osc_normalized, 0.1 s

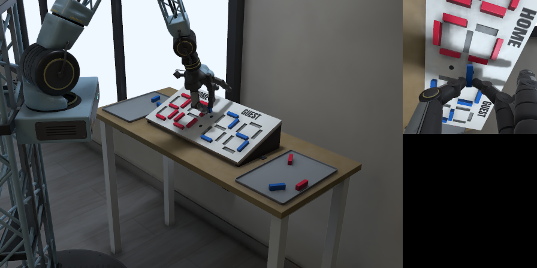R 566 296 128, 32 17 -93, 63 70 35, 10, tips 0 -19 176, 30 111 168, 0 14 178, -30 111 168. Base. Camera 331 -1405 822, 11 90 -43, 99 -12 1

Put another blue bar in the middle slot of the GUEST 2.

[0.028, -0.070, -0.016, 0.024, -0.005, -0.052, 1.00, 0.000, 0.000, 0.000, 0.000, 0.000, 0.000, 0.000, 0.000, 0.000, 0.000, 0.000, 0.000, 0.000, 0.000, 0.000]
